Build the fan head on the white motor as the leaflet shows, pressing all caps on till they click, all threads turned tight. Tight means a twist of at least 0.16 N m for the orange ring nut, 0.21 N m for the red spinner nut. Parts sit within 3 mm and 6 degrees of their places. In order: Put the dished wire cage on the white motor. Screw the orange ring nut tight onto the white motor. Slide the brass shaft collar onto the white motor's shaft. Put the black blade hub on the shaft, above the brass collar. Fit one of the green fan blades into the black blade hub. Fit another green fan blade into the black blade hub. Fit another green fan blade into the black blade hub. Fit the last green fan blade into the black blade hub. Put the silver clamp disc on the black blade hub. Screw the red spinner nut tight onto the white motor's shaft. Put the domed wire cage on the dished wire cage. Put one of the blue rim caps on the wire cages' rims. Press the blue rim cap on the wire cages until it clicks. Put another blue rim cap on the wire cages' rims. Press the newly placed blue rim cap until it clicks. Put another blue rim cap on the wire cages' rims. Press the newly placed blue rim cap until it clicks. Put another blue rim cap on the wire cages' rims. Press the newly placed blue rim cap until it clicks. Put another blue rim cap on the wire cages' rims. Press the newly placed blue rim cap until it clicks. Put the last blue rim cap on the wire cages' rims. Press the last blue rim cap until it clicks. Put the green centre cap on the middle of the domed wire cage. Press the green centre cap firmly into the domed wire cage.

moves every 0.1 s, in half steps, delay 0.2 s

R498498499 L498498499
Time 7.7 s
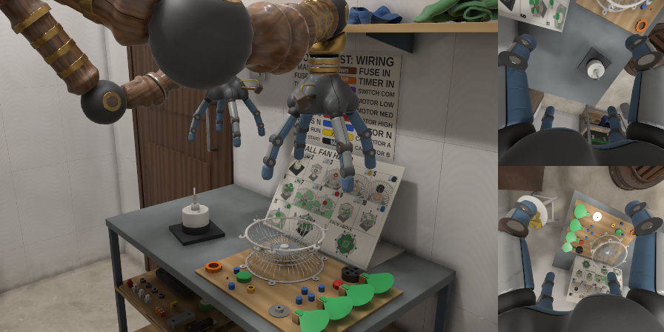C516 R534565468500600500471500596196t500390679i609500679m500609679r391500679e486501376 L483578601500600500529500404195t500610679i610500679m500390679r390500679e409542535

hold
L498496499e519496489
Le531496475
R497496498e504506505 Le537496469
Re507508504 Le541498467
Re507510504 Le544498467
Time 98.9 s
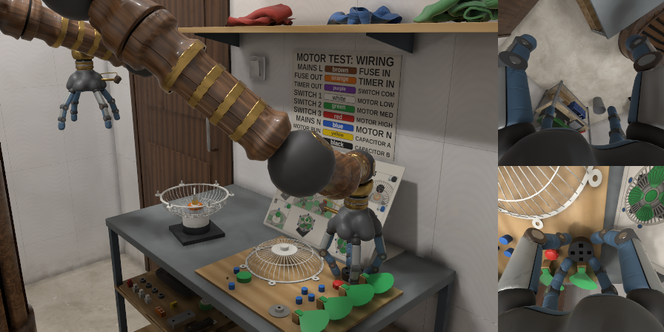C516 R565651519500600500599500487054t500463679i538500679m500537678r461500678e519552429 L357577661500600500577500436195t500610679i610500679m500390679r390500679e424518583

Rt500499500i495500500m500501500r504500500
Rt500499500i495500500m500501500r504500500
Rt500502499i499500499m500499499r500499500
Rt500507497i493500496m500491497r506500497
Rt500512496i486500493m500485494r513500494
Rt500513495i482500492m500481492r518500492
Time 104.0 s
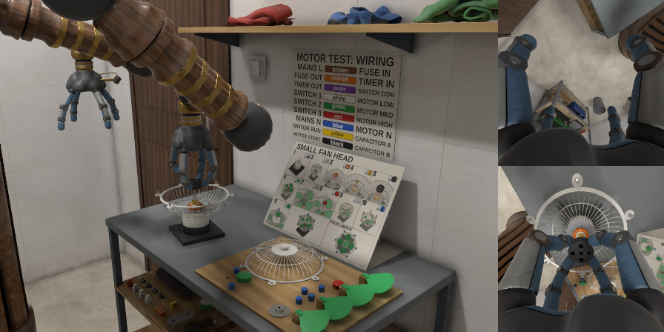C516 R456614595500600500594500466046t500468678i533500678m500533678r466501678e498551499 L357578661500600500577500436195t500610679i610500679m500390679r390500679e424518583

R499508497
R499508497
R499508497
R499510497
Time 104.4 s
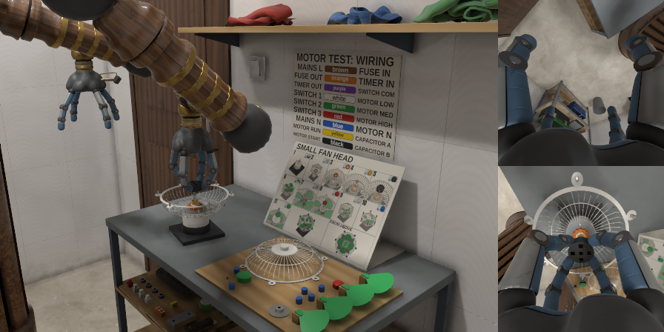C516 R456616594500600500594500466046t500468678i533500678m500533678r466501678e497552498 L357578661500600500577500436195t500610679i610500679m500390679r390500679e424518583

R499510497m500481492
R501510496
R501508496
R499508497
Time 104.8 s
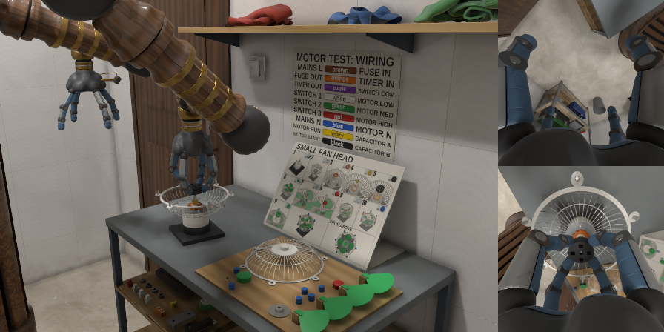C516 R456618594500600500594500466046t500468678i533500678m500533678r466501678e497553498 L357578661500600500577500436195t500610679i610500679m500390679r390500679e424518583

R499508497
R499510497e501494506
R501510498e501494506
R502508497
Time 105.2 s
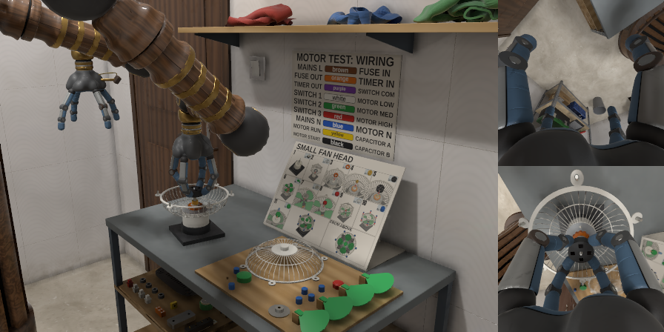C516 R456620594500600500594500466046t500468678i533500678m500533678r466501678e496554498 L357578661500600500577500436195t500610679i610500679m500390679r390500679e424518583

R501508496
R499508497
R499508497
R499508497
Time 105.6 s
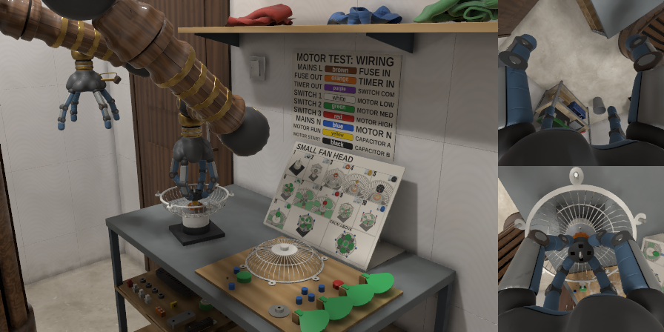C516 R456623594500600500594500466046t500468678i533500678m500533678r466501678e496554498 L357578661500600500577500436195t500610679i610500679m500390679r390500679e424518583

hold
R499502497
hold
hold
